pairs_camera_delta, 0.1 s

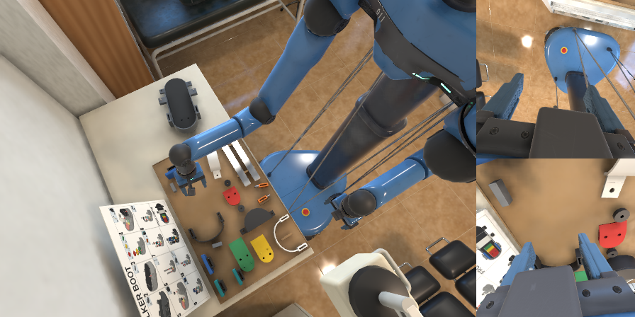R -168 112 1045, 6 55 83, 90 -40 20, 68. L 364 205 1003, 1 34 94, -50 -81 30, 94. Base. Camera 1121, -1 -34 -94

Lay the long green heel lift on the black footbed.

R: position x=+36 y=+46 z=-20 rotation rx=-2.8 ry=+1.7 rz=-2.1 | L: position x=+0 y=+0 z=+0 | base forward=+0 left=+0 turn_left=+0.0
